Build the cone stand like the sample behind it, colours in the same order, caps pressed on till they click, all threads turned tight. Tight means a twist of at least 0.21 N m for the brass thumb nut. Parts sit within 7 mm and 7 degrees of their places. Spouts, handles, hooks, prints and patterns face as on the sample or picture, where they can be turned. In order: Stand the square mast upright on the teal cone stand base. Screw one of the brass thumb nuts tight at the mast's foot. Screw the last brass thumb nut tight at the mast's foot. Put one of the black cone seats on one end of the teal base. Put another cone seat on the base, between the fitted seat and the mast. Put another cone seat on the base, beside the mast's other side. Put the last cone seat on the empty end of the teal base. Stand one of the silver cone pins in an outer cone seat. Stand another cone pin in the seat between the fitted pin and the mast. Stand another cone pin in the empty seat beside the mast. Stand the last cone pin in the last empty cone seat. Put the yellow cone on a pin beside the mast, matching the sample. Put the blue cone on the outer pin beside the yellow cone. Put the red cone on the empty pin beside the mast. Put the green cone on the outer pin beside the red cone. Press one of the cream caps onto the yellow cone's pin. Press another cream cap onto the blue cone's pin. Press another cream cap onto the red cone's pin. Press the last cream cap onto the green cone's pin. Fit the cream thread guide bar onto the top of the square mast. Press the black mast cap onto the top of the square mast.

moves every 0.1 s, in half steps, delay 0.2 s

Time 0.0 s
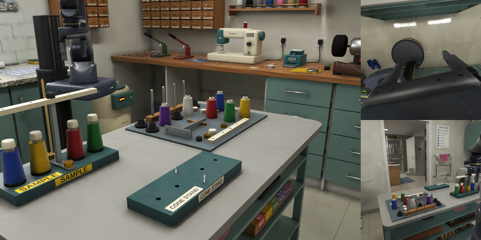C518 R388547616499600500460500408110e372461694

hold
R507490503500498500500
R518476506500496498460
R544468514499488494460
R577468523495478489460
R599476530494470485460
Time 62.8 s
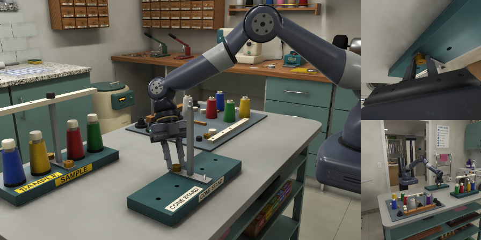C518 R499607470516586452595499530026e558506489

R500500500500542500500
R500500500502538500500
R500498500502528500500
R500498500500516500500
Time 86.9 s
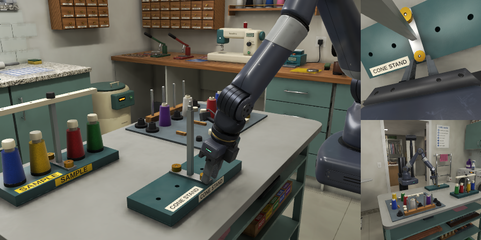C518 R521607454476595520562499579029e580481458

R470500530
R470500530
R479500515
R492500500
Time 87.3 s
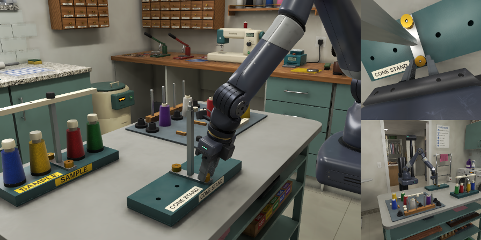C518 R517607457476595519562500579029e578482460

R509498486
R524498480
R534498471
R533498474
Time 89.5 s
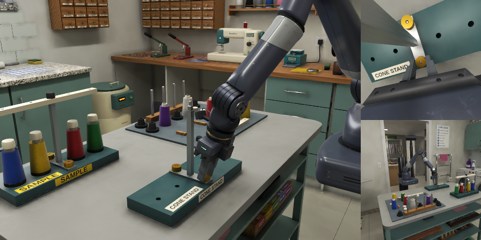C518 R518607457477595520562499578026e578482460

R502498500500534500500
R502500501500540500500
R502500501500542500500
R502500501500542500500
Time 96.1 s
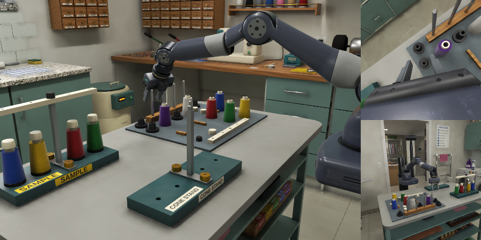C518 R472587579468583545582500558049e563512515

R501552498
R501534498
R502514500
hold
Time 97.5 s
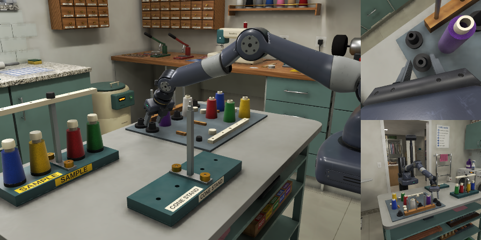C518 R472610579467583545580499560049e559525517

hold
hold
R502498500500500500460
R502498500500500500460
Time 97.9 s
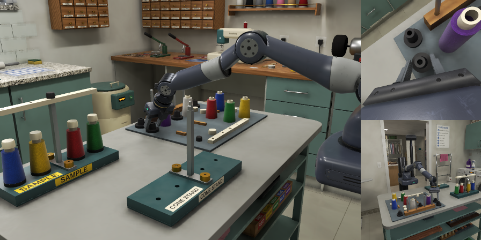C518 R472612579467583545580499560049e559526518

R502498500500500500460
R502498500500500500462
hold
hold
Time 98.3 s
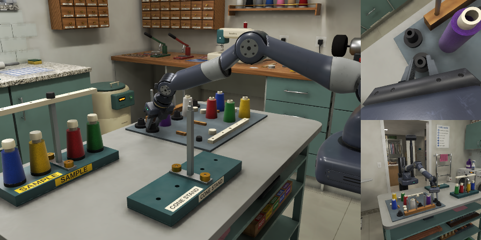C518 R472612579467583545580499560030e559526518

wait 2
R501486498
R498474492
R489464472500498500500
R478460448500496500500
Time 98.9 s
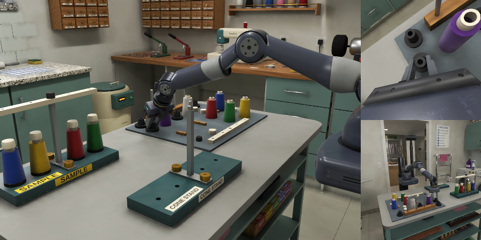C518 R471610578467583545580499560029e559524517

R469464419500494500500
R464470397500492500500
R465478385500490500500
R469482382500488500500
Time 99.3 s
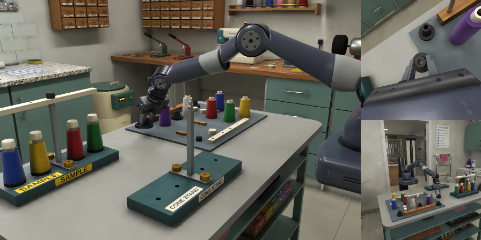C518 R465602561465583544577499563029e557519508

R474486381500488500500
R480486379498488500500
R487488382498486500500
R490486379500486500500
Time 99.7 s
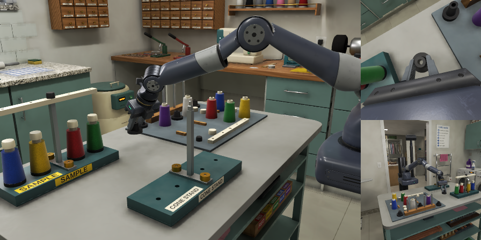C518 R458599535462583540572499570029e555514495

R498486375500484500500
R506486377500484500500
R515488379498486500500
R520488381498486500500
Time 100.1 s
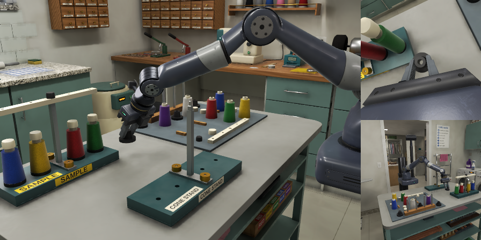C518 R457597512458583537564499577029e556509486

R528486383500484500500
R536486381500484500500
R541486384500486500500
R546488387500488500500
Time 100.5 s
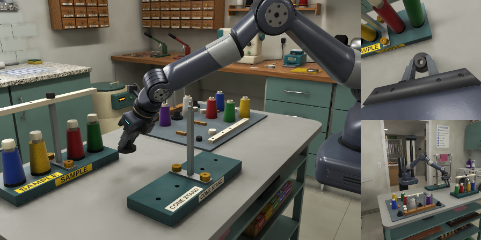C518 R461595485454583531555499584029e559502473

R552488389498488500500
R557490392498488500500
R560494398500490498500
R561500402500490498500
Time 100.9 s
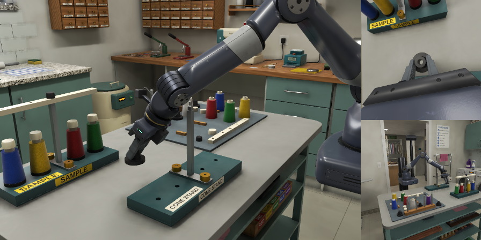C518 R471592460450583526546500589029e566495462

R558510415500492500500
R551520435500494500500
R534528461
R518530481
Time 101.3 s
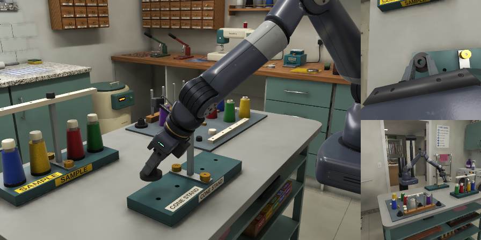C518 R485595438449583523540499592029e573490450

R507526496
R504516501
R502506501
hold
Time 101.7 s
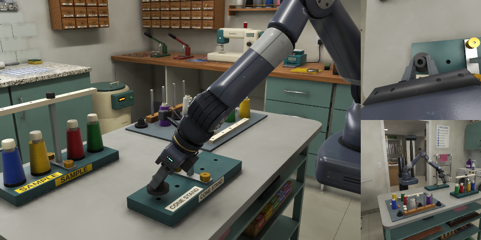C518 R487600435449583523540499592029e573492448

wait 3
R502510501
R502522501
R500524502
R500518500
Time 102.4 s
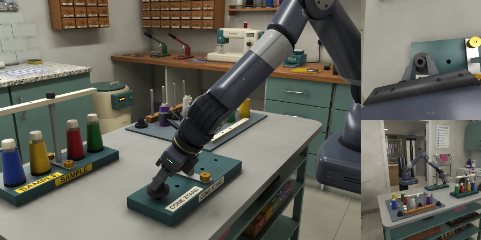C518 R487601435449583523540499592029e572493447

R502510500
hold
R502500501
hold
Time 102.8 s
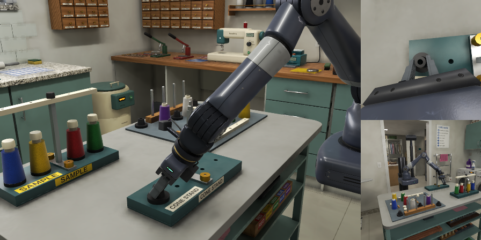C518 R487606435449583523540499592029e570496447

R502500501500500500513
hold
hold
hold
hold
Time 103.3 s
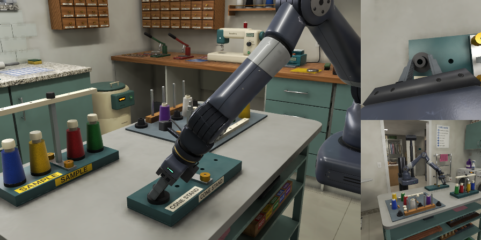C518 R487606435449583523540499592043e570496447

hold
R500478502
R499456504
R490430519
R478414536500502500506
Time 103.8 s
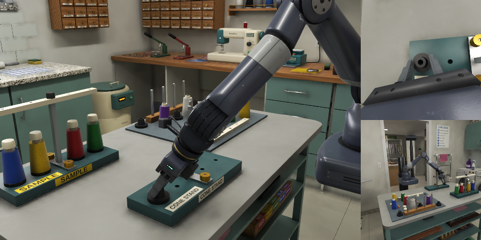C518 R487603436449583523540499592042e571495447

R461420562500504500500
R452442583500506500500
R449464598500508500500
R449476606500508500500
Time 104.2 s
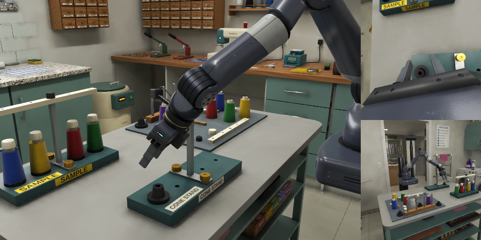C518 R480587446450583524541499591048e574488453

R453488607500508500500
R456496611500508502500
R460498610500508502500
R463498613500510500500
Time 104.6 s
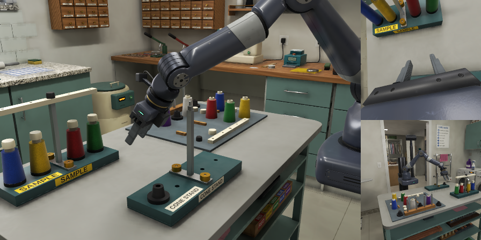C518 R469583469452584526547499588048e570489464

R469498614500510500500
R474498617500510502500
R480496616500510502500
R484498617502510500500
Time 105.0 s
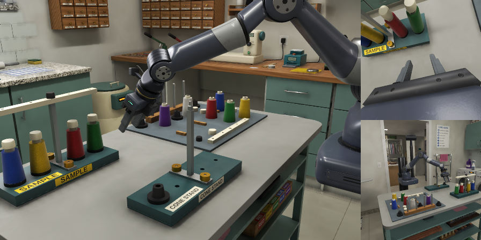C518 R461583494454584530553499585048e564494476

R490498617502510500500
R497498620500510502500
R503496618500510502500
R509496617500512500500
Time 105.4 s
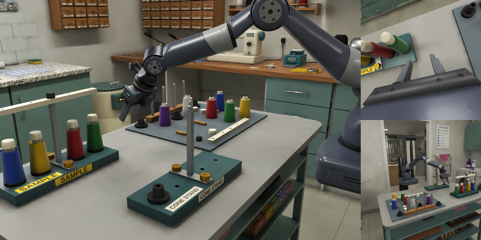C518 R458583520456583534560499580048e561500487

R517498617500512500500
R523498616500510502500
R529496616500510502500
R533498616500510500500
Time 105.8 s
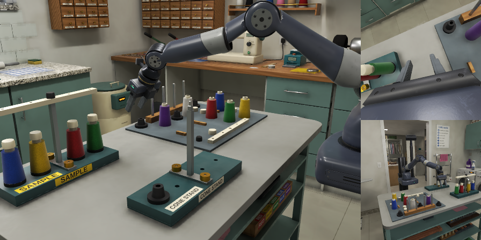C518 R460583546459583537566499575048e561505499

R539498614500510500500
R543498613500510500500
R548496610502510501500
R552498607502510501500
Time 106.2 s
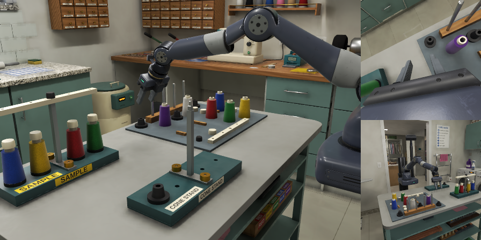C518 R468583571462584540572500570048e563509512

R555500606500508500500
R559504603500508500500
R563514602500508500500
R561524597500506500500
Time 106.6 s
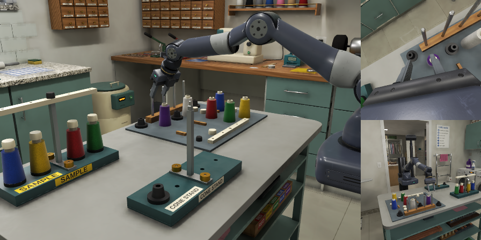C518 R479583595464583542576500565048e567512523

R559540587500506500500
R553556568500506500500
R539564544502504500500
R524560523
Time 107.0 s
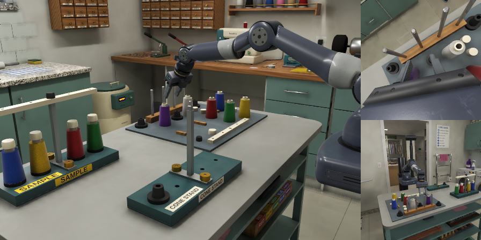C518 R492591615467584544579500561048e573519534

R512544509
R507530503
R502514500
hold
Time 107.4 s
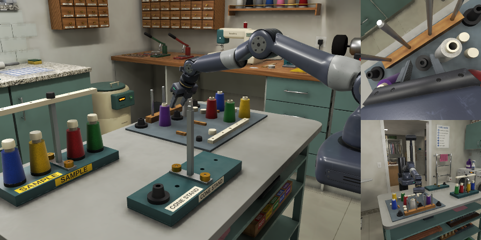C518 R497603620467583545580499560048e574526538

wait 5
R501498498
hold
hold
hold
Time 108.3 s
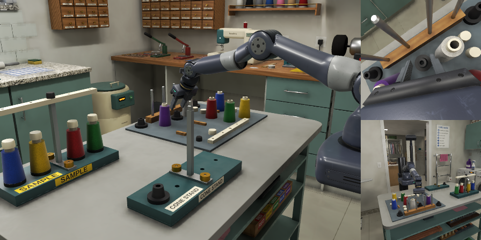C518 R497604620467583545580499560048e574527538

R501508498
R501520498
R500528500
R500530500
R502524500
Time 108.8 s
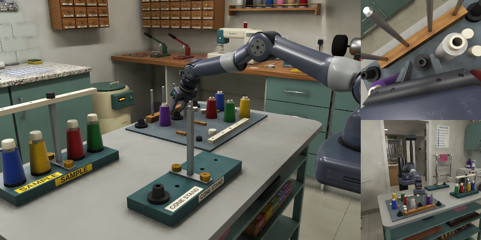C518 R497607620467583545580499560048e573528539

R502514500
R502506500
hold
hold
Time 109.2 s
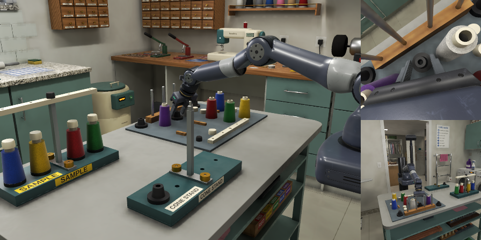C518 R496612620467583545580499560048e573532539

R502498500500502502460
R502498500500502502460
R501498498500500500460
R501498498500500500460
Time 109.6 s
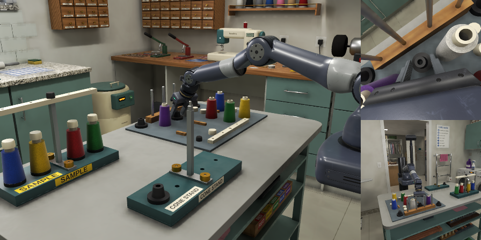C518 R496612620467583545580500559040e573532539

hold
hold
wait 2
R502486500
R502472500
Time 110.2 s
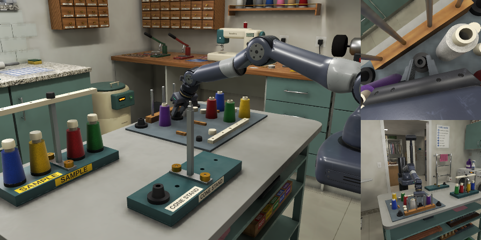C518 R496612620467583545580500559031e573531539

R502452500
R502432500
R501408498
R501392498
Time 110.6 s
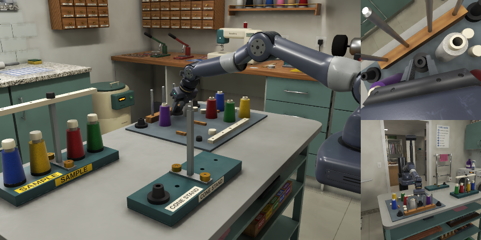C518 R496605620467583545580500559031e573528539

R502384500
R497384497
R482396477
R464414453500498500500
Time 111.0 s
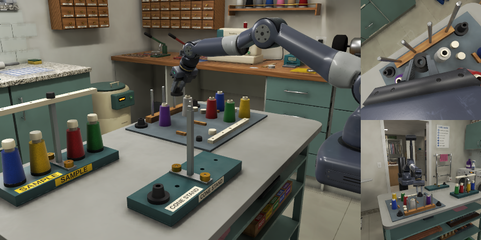C518 R496581620467583545581500559031e576517536

R450446427
R443476406500496500500
R441494397500496500500
R445498394500496500500
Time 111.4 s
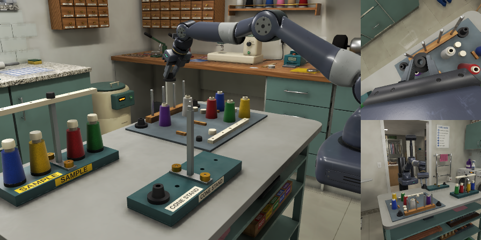C518 R486566605466583545579499561031e572509527

R448500393500496500500
R454498392498494500500
R458498391498494500500
R464498387500494500500
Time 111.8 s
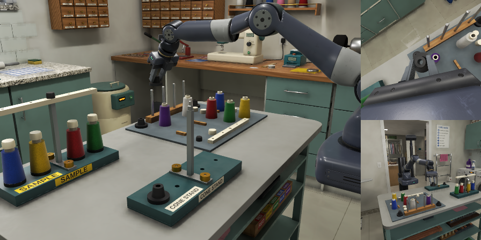C518 R475566585465583544578499563031e569506519

R470498388500494500500
R475498385500494500500
R482498385500494500500
R489498383500494500500
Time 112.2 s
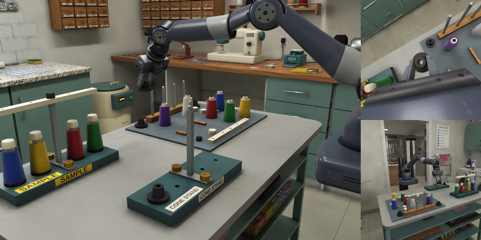C518 R467566560463583542575499566031e566501507

R497498382498494500500
R503498382498494500500
R510498383500494500500
R518498383500494500500
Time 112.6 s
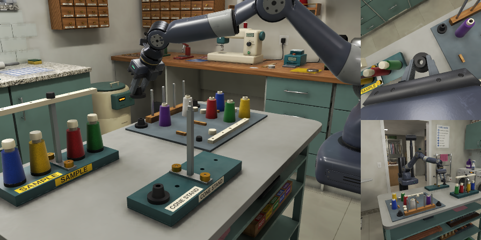C518 R464566534461583540572499570031e566495494

R527498385500494500500
R533498388498494500500
R538498391498494500500
R545498391500494500500
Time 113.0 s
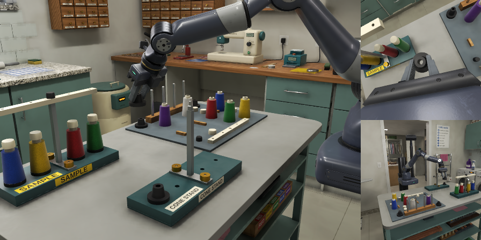C518 R469566504459583538568500573031e572486479

R549498392500496500500
R555498393500496500500
R560498396500496498500
R563498399500496498500
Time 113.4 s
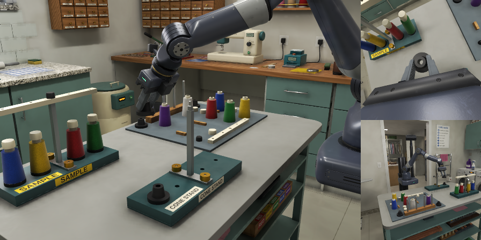C518 R478566481457582537565500576031e579480469

R566502403498496500500
R565512409498496500500
R559540425
R546572448500498500500
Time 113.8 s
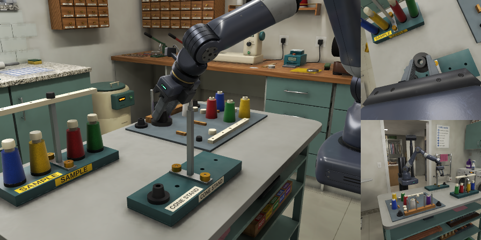C518 R490566461456583536563500578031e585476463

R525594476
R511600493
R502592501
R500572502
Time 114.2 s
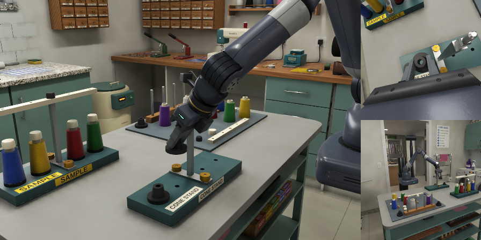C518 R498583451456582535562500578031e585478456

R502552501
R502532501
R502518500
R500512500
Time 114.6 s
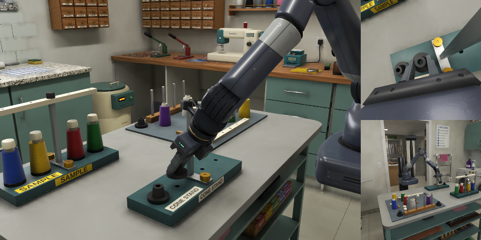C518 R499598451456583535562500578031e577486452

R500506502
hold
R502498501
hold
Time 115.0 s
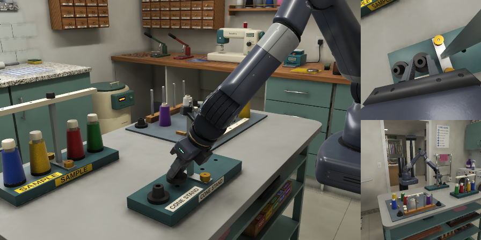C518 R498601451456583535562500578031e575487452

hold
R502510501
R502522501
R500524502
R502518500
R502510500
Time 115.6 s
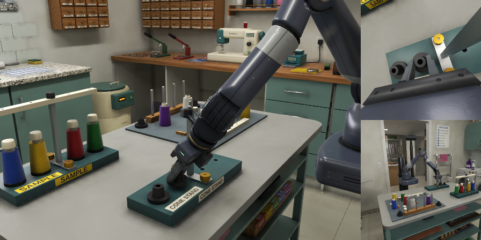C518 R498603451456583535562500578031e574489451

hold
hold
R502500501500500498512
hold
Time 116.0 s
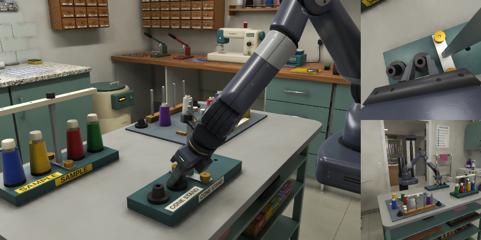C518 R498606451456583535562500579031e573491451

hold
hold
hold
hold
